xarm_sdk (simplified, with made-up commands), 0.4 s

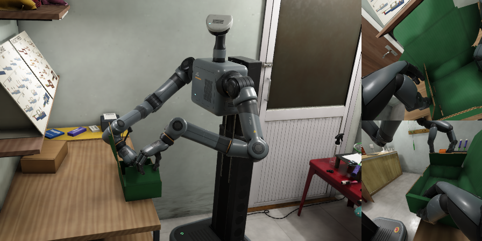R 461 23 33, -62 6 -78, 11 99 -1, 4, tips 15 38 123, 24 58 124, 6 58 124, -14 58 118. L 514 232 138, 11 -2 -99, -99 2 -11, 46, tips 15 -16 123, 26 -78 125, 6 -78 125, -15 -79 121. Base. Camera 974 1405 807, -43 -84 -34, -89 45 4
right.set_servo_cartesian([460.6, 23.1, 32.5, -179.4, -38.7, 173.2])
right.set_gripper_position(34)
right.move_thumb(15.3, 37.6, 123.2)
right.move_index(24.5, 57.9, 124.4)
right.move_middle(5.6, 58.1, 123.5)
right.move_ring(-13.6, 57.8, 118.5)
left.set_servo_cartesian([514.1, 231.7, 138.1, -173.9, -0.8, -91.4])
left.set_gripper_position(406)
left.move_thumb(15.3, -15.6, 123.2)
left.move_index(26.3, -77.6, 124.6)
left.move_middle(5.6, -78.3, 124.9)
left.move_ring(-15.4, -78.5, 121.0)
base.move(0.0, 0.0, 0.0)

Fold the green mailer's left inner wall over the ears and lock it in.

right.set_servo_cartesian([457.5, 22.0, 26.7, -179.2, -41.6, 172.8])
right.set_gripper_position(3)
right.move_thumb(22.1, 65.7, 110.8)
right.move_index(23.5, 40.3, 116.7)
right.move_middle(5.6, 52.2, 120.7)
right.move_ring(-13.6, 56.2, 117.9)
left.set_servo_cartesian([515.9, 225.4, 128.8, -177.0, -1.2, -107.2])
left.set_gripper_position(404)
left.move_thumb(17.1, -16.2, 123.5)
left.move_index(26.4, -77.5, 125.1)
left.move_middle(5.6, -78.4, 124.9)
left.move_ring(-15.8, -78.3, 121.0)
